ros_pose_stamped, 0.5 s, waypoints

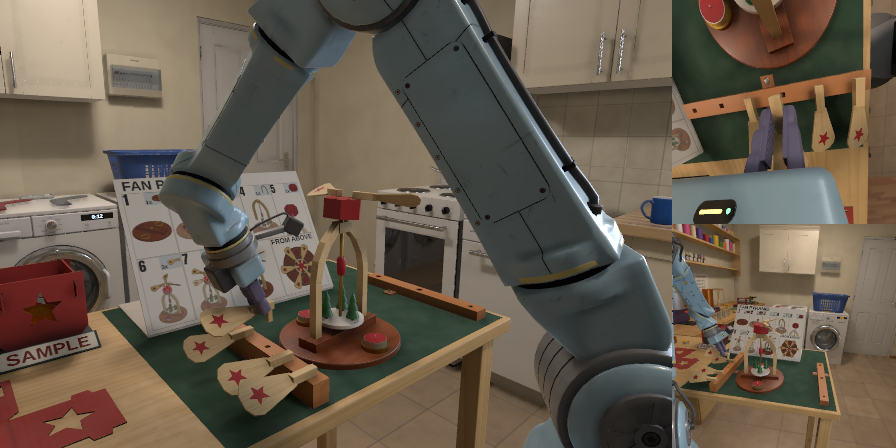R 491 87 968, 1 -43 -90, -100 -1 -1, 11. Camera -37 407 1208, 74 -65 -19, -66 -75 1
pose: {position: {x: 0.4909, y: 0.0866, z: 0.9685}, orientation: {x: 0.693, y: -0.686, z: 0.160, w: 0.154}}
gripper: {position: 0.0107}

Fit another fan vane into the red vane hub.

pose: {position: {x: 0.4871, y: 0.0149, z: 1.1296}, orientation: {x: 0.726, y: -0.655, z: 0.157, w: 0.137}}
gripper: {position: 0.0069}
